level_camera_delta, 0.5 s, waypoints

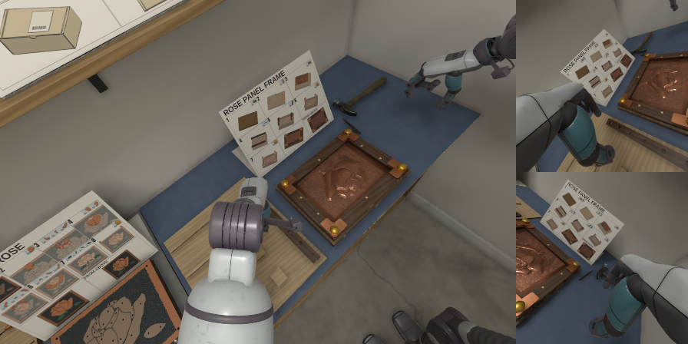R 436 605 597, 0 100 0, -76 0 64, 46, tips 21 12 152, 21 103 153, 9 54 92. L -87 603 254, 0 100 1, 8 1 -100, 45, tips 22 -13 152, 22 -103 153, 8 -54 93. Base. Camera 1607, -14 84 53, 99 16 0

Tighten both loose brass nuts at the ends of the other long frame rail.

done
